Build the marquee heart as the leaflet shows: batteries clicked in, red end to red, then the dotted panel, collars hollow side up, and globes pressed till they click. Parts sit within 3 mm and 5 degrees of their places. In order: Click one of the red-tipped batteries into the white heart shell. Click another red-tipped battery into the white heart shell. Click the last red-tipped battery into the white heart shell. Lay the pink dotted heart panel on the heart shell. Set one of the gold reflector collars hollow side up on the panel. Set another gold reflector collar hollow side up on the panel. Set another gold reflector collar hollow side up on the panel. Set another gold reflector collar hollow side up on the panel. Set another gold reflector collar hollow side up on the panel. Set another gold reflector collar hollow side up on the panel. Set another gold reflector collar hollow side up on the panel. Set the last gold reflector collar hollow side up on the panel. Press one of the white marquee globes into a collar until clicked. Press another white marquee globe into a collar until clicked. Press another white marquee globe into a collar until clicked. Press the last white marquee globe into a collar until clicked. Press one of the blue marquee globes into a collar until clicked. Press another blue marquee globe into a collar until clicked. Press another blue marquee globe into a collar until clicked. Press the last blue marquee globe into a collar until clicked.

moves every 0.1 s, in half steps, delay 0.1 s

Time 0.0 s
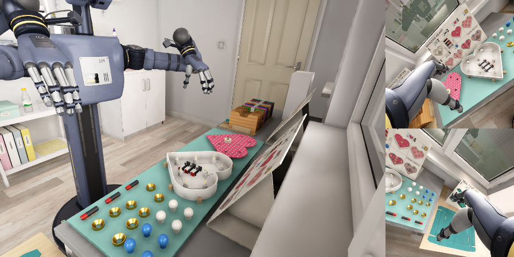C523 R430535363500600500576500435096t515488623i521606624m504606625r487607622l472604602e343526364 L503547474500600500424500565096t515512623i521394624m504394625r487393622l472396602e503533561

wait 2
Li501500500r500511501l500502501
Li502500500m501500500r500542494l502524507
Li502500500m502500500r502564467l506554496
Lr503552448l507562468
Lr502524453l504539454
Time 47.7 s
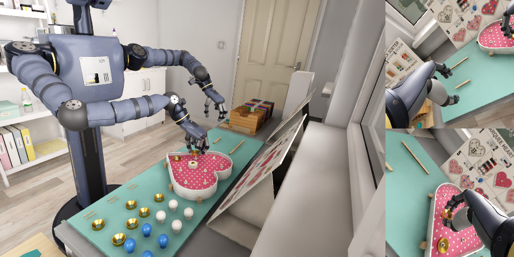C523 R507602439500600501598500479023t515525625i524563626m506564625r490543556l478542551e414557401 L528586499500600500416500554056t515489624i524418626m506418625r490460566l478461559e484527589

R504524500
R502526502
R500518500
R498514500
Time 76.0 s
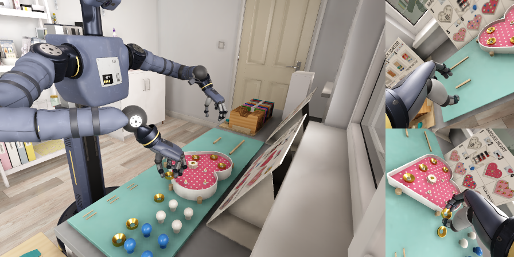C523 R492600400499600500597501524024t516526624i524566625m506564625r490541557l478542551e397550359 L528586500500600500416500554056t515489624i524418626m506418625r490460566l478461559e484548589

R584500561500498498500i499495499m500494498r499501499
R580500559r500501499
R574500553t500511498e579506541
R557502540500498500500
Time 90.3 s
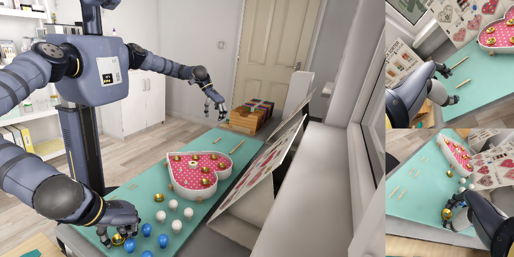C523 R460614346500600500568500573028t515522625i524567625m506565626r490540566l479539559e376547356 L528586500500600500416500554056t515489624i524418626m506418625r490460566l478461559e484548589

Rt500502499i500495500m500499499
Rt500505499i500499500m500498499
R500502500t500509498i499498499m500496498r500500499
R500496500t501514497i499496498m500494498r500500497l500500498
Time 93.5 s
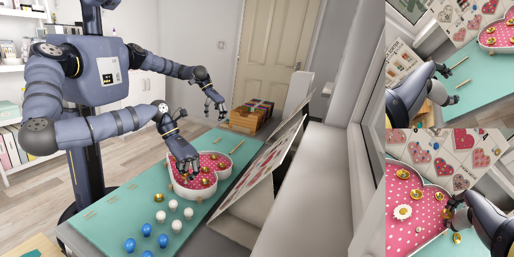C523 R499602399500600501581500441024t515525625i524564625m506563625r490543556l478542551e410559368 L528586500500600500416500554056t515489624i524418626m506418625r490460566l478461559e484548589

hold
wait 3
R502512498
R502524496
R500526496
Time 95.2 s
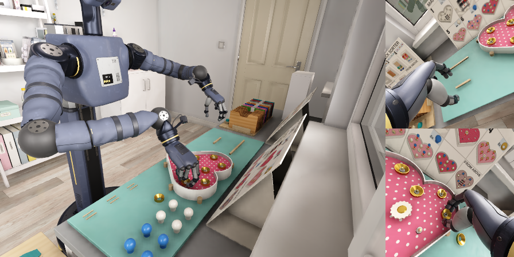C523 R499608398500600501581500442026t515523625i524565625m507564626r490543556l478542551e410561368 L528586500500600500416500554056t515489624i524418626m506418625r490460566l478461559e484548589

Rt500497500i499504500m500504500
R500496500t500494500i500508500m500510500r500499502l500499501
R500488500t500489500i500514500m500516500r500497503l500498505
R498478500t500492499r500498506l500499504
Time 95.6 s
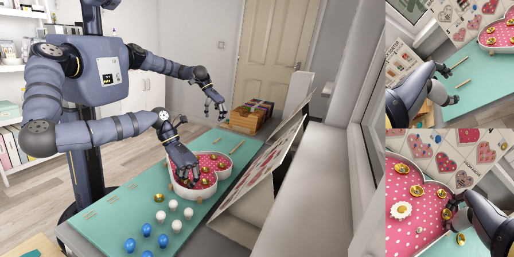C523 R499607398500600501581500442037t515519625i524572625m507571626r490542557l478541551e410560368 L528586500500600500416500554056t515489624i524418626m506418625r490460566l478461559e484548589

R492472497i500507500r500499504l501498504
R483472489l501499504
R469478480500490502500r500500502l501499504
R454486471500476502500r500500502
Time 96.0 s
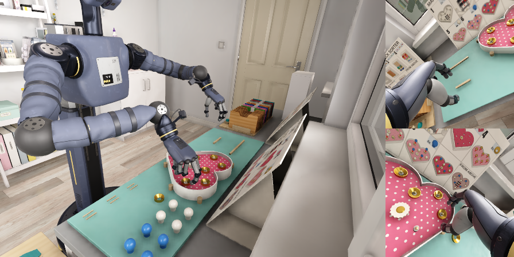C523 R496602397500600501582500442054t515512624i524581625m507582626r490541561l479539557e406558365 L529586500500600500416500554056t515489624i524418626m506418625r490460566l478461559e484548589

R446494465500468500500r500500502
R444500466500464500500r500500502l500500501
R446506467500462500500r500500502
R450514469500464500500r500500502
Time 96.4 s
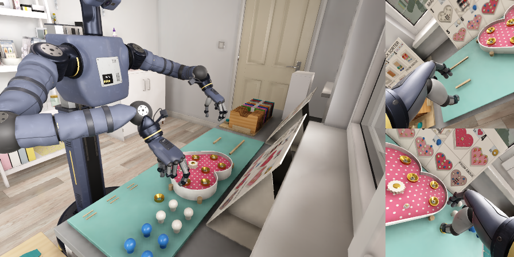C523 R483601388500600500595500468054t515512624i524581625m507582626r490541564l479539559e388551358 L528586499500600500416500554056t515489624i524418626m506418625r490460566l478461559e484548590

R467520480500468500500
R483522489500474500500
R494516494502484500500
hold
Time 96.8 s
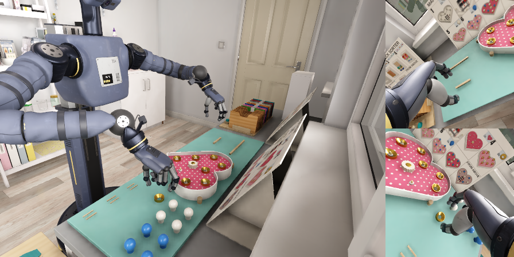C523 R478605385500600500599500487054t515512624i524581625m507582626r490541566l479539559e380548357 L528586500500600500416500554056t515489624i524418626m506418625r490460566l478461559e484548590

R500500500500500500500
hold
hold
hold
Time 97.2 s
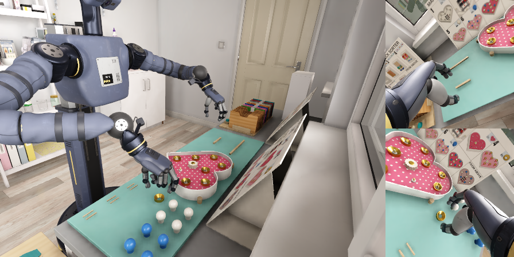C523 R478605385500600500599500487054t515512624i524581625m507582626r490541566l479539559e380548357 L528586500500600500416500554056t515489624i524418626m506418625r490460566l478461559e484548590

hold
R500518502t500506501i500495500m500494500
R502534502e506506502
R502540500t500505500i500495500m500494499
R502534500t500504500i500495500m500494500
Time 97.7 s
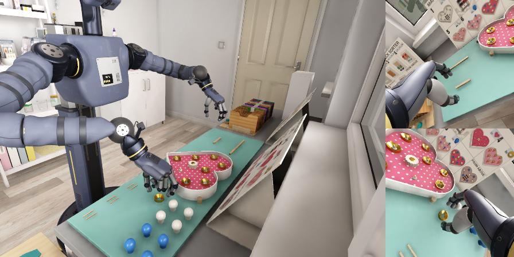C523 R479611385500600500599500487044t515517625i524576625m507576626r490541566l479539559e381549357 L528586500500600500416500554056t515489624i524418626m506418625r490460566l478461559e484548589

R500524500t500504500i500495500m500494500
R498514500t500504500i500495500m500495500
Rt500504500i500495500m500494500
R500502500t500505500i500495500m500494500
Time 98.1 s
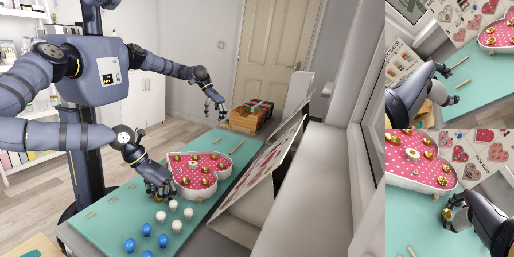C523 R479614385500600500599500487032t515522625i524570626m507568626r490541566l479539559e381551358 L528586500500600500416500554056t515489624i524418626m506418625r490460566l478461559e484548589

Ri500495500m500495500
Rt500505500i500494500m500494500
Rt500506500i500494500m500494500
Rt500502500i500494500m500499500
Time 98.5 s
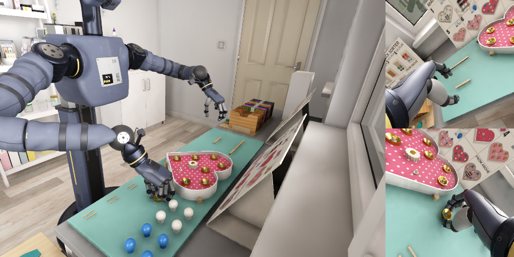C523 R479614385500600500599500487025t515523625i524564626m507563626r490541566l479539559e381551358 L528586500500600500416500554056t515489624i524418626m506418625r490460566l478461559e484548589

Rt500505499i500498500m500498499
Rt500510498i499497499m499496498r500500499l500501499
R500494500t501515496i499496498m499494497r500500497l501500497
R500482500t501515496i499495497
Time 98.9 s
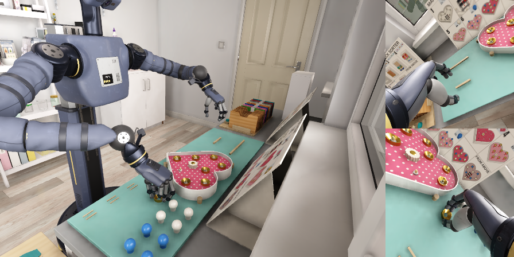C523 R479613385500600500599500487023t515525625i524564626m506563625r490541564l479539558e381551357 L528586500500600500416500554056t515489624i524418626m506418625r490460566l478461559e484548589

R500464502t501515497i499493498m500493498r500500497l501501497
R503452508500502500500t501513497i499492498r500500497l501500497
R514444529500510500500
R526446554500518500500m500492497r500500497l500500498
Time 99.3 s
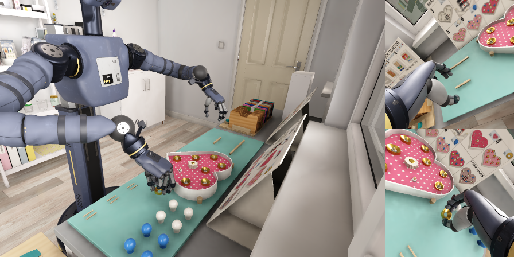C523 R481603390500600500598500482023t515525625i524564626m506563626r491540560l480539554e383549357 L528586499500600500416500554056t515489624i524418626m506418625r490460566l478461559e484548589

R535466576500524502500
R542488585500528502500t501514497r500501497l500501498
R542500589500530500500e601540541
R538502584500532500500
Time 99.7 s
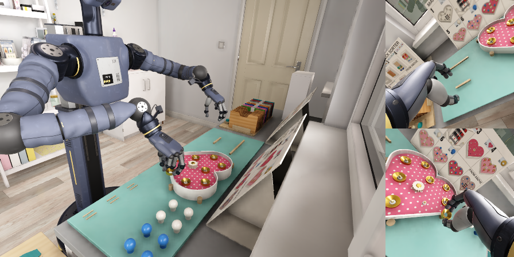C523 R488600406500600501593501464023t515525625i524564626m507563626r491541558l479540553e402557363 L529586500500600500416500554056t515489624i524418626m506418625r490460566l478461559e484548589

R528502562500532500500m499493497r499501498l500501499
R519506543500530500500
R510508525498526500500
R505510514498522500500
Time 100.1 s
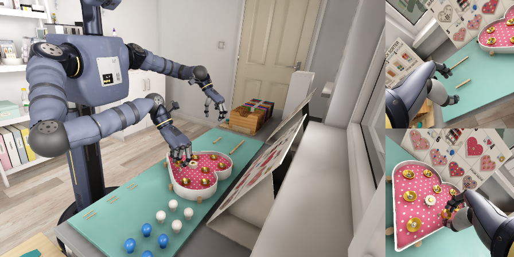C523 R493601417500600500581500442023t515525625i524564626m506563626r490542556l479541551e415563373 L528586500500600500416500554056t515489624i524418626m506418625r490460566l478461559e484548589

R502506506500512500500
hold
R500500500500500500500
hold
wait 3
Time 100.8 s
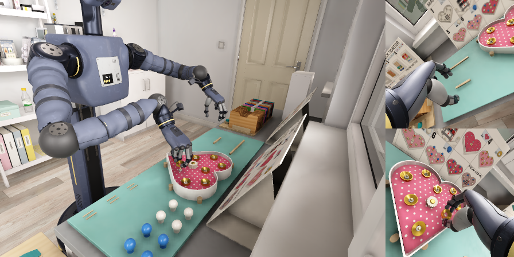C523 R493602417500600500579500439023t515525625i524564626m506563626r490542556l479541551e417564374 L528586500500600500416500554056t515489624i524418626m506418625r490460566l478461559e484548589

R502512496
R502524496
R502526498
R500520500
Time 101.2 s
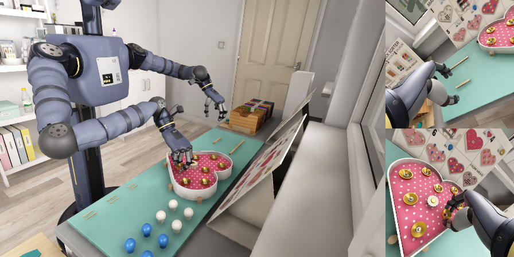C523 R493606417500600500579500439023t515525625i524564626m506563626r490542556l479541551e416566375 L528586500500600500416500554056t515489624i524418626m506418625r490460566l478461559e484548589

R500514500
R500510500
hold
hold
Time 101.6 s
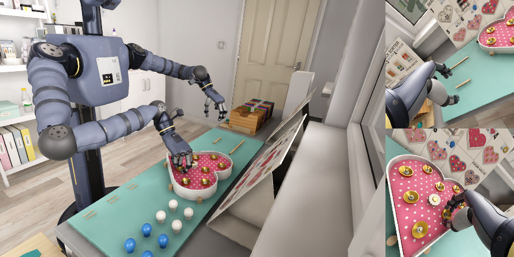C523 R494608417500600500579500439023t515525625i524564626m506563626r490542556l479541551e416566375 L528586500500600500416500554056t515489624i524418626m506418625r490460566l478461559e484548589

Rt500507499i499496499m500497499r500501500
R500500500t500499500i500499500m500499500r500500499
R498498500t500498500i500502500m500502500r500499500
Rt500498500i500503500m500503500r500499500
Rt500497500i500504500m500504500
R500496500t500494500i500509500m500510500r500500502l500499502
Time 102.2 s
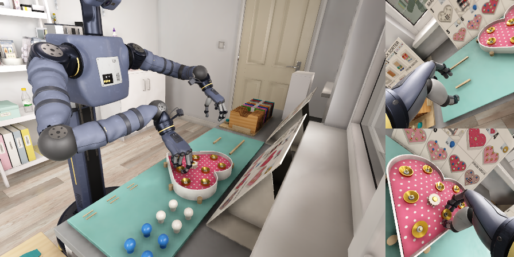C523 R493608417500600500579500439031t515521625i524567626m506566626r490541556l479541551e416566375 L528586500500600500416500554056t515489624i524418626m506418625r490460566l478461559e484548589

R500488500t500492500i500512500m500513500r500499504l500499504
R502478498t500495500l500499503e506486494
R503468486r500499506l501499505
R504464468
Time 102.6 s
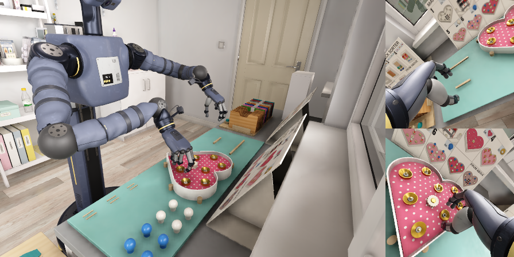C523 R494602414500600500579500439048t515515625i524578626m506578626r490540562l479539556e416564374 L528586500500600500416500554056t515489624i524418626m506418625r490460566l478461559e484548589

R508474441r500500504l501499504
R513490417500498500500r500500502l500500502
R516498405500496500500r500500502
R516498405500494500500
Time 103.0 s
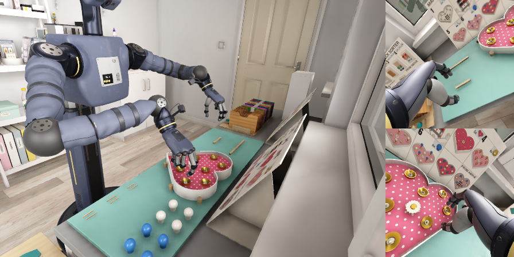C523 R497600399500600500580500440048t515515625i524578626m506579626r490540565l479539559e410559368 L528586500500600500416500554056t515489624i524418626m506418625r490460566l478461559e484548589

R514498407500494500500e466474474
R516500407500494498500e472474478
R516500405500496498500
R514502409500496498500
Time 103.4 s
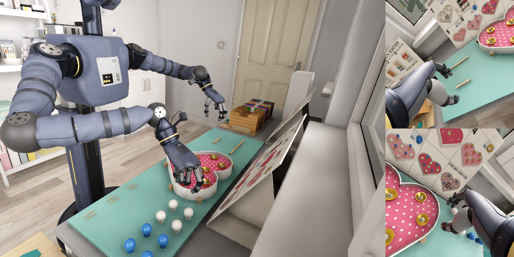C523 R500600378500600500583500444048t515515625i524578626m506579626r490540566l479539559e404554363 L528586500500600500416500554056t515489624i524418626m506418625r490460566l478461559e484548590

R510508431500496500500
R505512456500496500500
R505508480
hold
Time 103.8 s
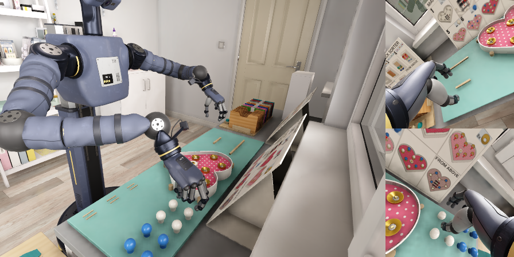C523 R502602367500600501584501446048t515515625i524578626m506579626r490540566l479539559e402553362 L528586500500600500416500554056t515489624i524418626m506418625r490460566l478461559e484548590

R500500502
hold
hold
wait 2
R500514500t500506500i500494500m500494500
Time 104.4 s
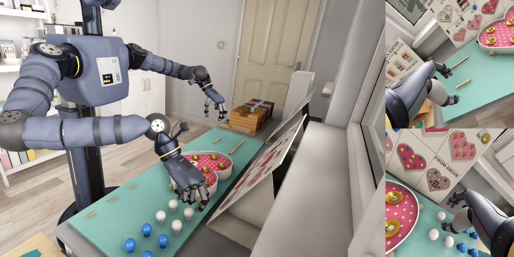C523 R502602367500600500584500446048t515515625i524578626m506579626r490540566l479539559e402553362 L528586500500600500416500554056t515489624i524418626m506418625r490460566l478461559e484548589

R500530500
R500534500i500494500m500494500
R500528498t500506500i500494500m500494500
R500520498t500506500i500494500m500494500
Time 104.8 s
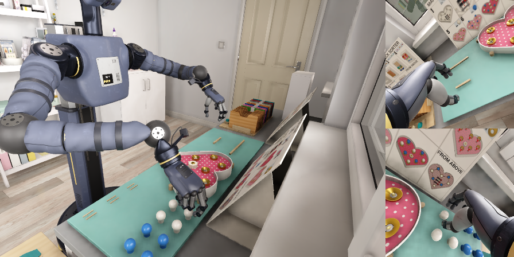C523 R502609367500600500584501446033t515522625i524570626m506570626r490540566l479539559e402556363 L528586499500600500416500554056t515489624i524418626m506418625r490460566l478461559e484548589

R500514500t500506500i500494500m500494500
Rt500506499i500494499m500494499
Rt500506500i500494500m500494500
Rt500506500i500494500m500494500
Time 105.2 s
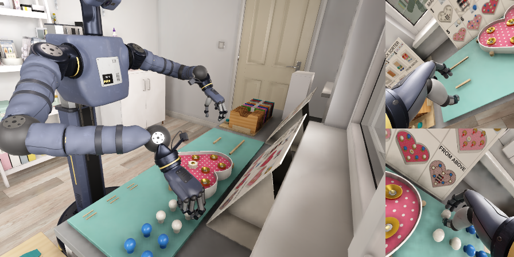C523 R502610367500600500584500446020t515528625i524563626m506563626r490540566l479539559e402557363 L528586500500600500416500554056t515489624i524418626m506418625r490460566l478461559e484548589

Rt500499500m500495500
Rt500504498i499499499m500499499
Rt501510497i499497499m500498498r500501498l500500499
Rt502516495i499496498m500496497r500500497l501500497
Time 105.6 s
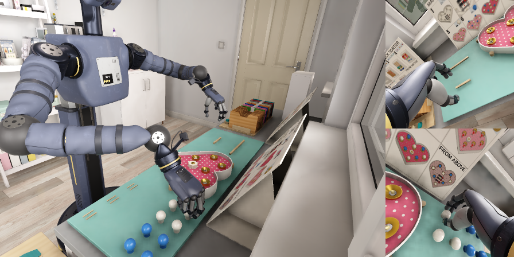C523 R502610367500600500584500446018t515529624i524562626m506562625r490540566l479539559e402557363 L528586500500600500416500554056t515489624i524418626m506418625r490460566l478461559e484548589

Rt501514496i499494498
R500490500i499493498m500494498r500500497
R500480500t501512497r500500497l501500497
R500464504m500493498
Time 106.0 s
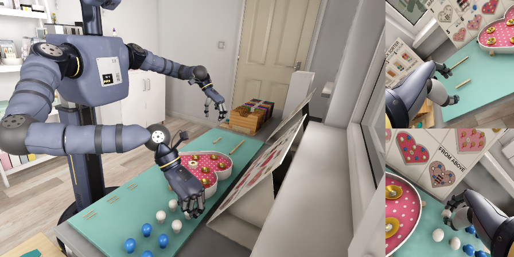C523 R502607367500600500584500446017t515530624i524562626m506562625r490540561l479539555e402556363 L528586500500600500416500554056t515489624i524418626m506418625r490460566l478461559e484548589

R503452512r500500497
R513450539r500500497l500500498e522484501
R525456571e539490509
R530474590e552506523
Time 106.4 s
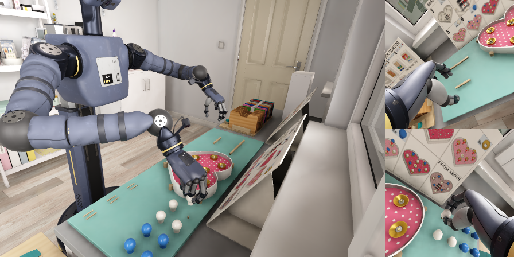C523 R505598376500600500584500446017t515530624i524562625m506562625r491540559l479539553e407553364 L528586499500600500416500554056t515489624i524418626m506418625r490460566l478461559e484548589

R533492598r500501498l500501499e558512530
R533500600e561514536
R533500600e563514542
R533500600m500494497r499501499l500501499e563512546
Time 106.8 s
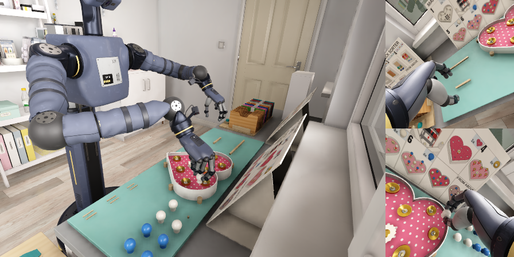C523 R513597400500600500584500446017t515530624i524562625m506562625r491541557l479540552e420556371 L528586499500600500416500554056t515489624i524418626m506418625r490460566l478461559e484548589

R533500598e561510550
R533500598e562510556
R533500600r500502499l500501499e560508560
R533500600e558506566
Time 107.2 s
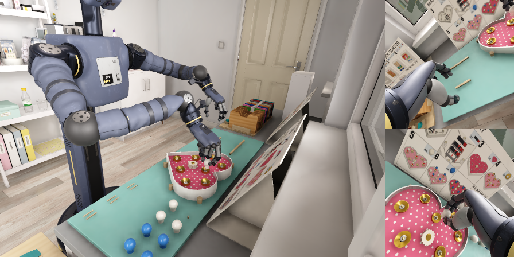C523 R519597419500600500584500446017t515530624i524562625m506562625r490542556l478541551e433558384 L528586500500600500416500554056t515489624i524418626m506418625r490460566l478461559e484548589

R532500596e555502569
R527500582e544500561
R520502567500500498500e533500550
R515506545
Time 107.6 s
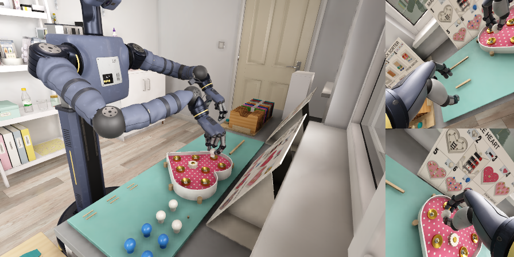C523 R525597439500600500584500446017t515530624i524562625m506562625r490543556l478542551e443558397 L528586500500600500416500554056t515489624i524418626m506418625r490460566l478461559e484548589

R508508528
R503506512
R500502504
hold
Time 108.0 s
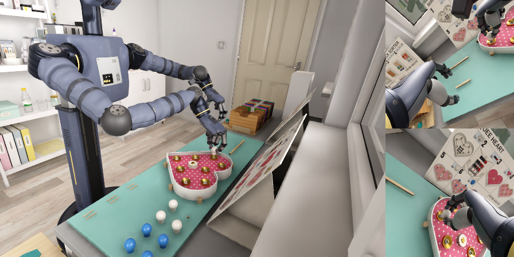C523 R526598442500600500584500446017t515530624i524562625m506562625r490543556l478542551e445559400 L528586500500600500416500554056t515489624i524418626m506418625r490460566l478461559e484548589

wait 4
R500510498498500496500t502519494i498490496m499491496r500500501l500500501
R498518498495500490500t503524491i497487495m499489495
R498520498t503525491m499488495
R498520500r500500499
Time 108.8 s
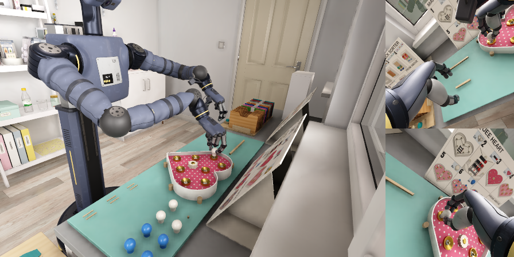C523 R526601441505600498584495446015t515531624i523561625m505561625r490543557l478542551e443561400 L528586500500600500416500554056t515489624i524418626m506418625r490460566l478461559e484548589

R500520500l501500499
R500520498
R500528498
R500534498
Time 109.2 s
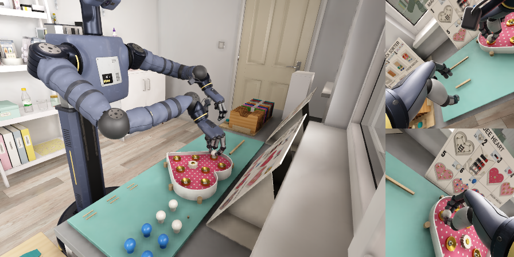C523 R526603442506600498584494446015t515531624i523561625m505561625r490543556l478542551e443562400 L528586500500600500416500554056t515489624i524418626m506418625r490460566l478461559e484548589

hold
hold
R500522496
R500514496
